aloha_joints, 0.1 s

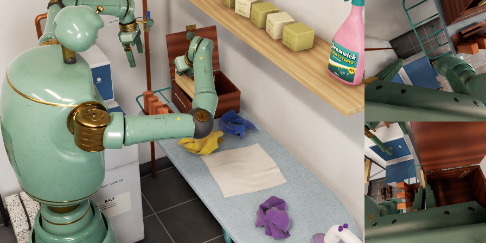R joints 92 15 -64 88 -110 89 -49, 512 78 1061, -3 66 -75, 100 4 0, 5. L joints 130 75 -104 125 136 -106 49, 418 311 1031, 14 -11 -98, -57 -82 0, 110. Torso joints 264. Base. Camera -172 -1436 2016, 33 74 -58, 91 -42 -1
[2.272, 1.303, -1.807, 2.188, 2.374, -1.856, 0.864, 1.00, 1.605, 0.266, -1.113, 1.533, -1.921, 1.552, -0.853, 0.05, 0.264, 0.000, 0.000, 0.000]

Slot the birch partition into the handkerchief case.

[2.273, 1.304, -1.807, 2.190, 2.375, -1.857, 0.865, 1.00, 1.605, 0.267, -1.113, 1.535, -1.921, 1.552, -0.851, 0.00, 0.264, 0.020, -0.008, 0.000]
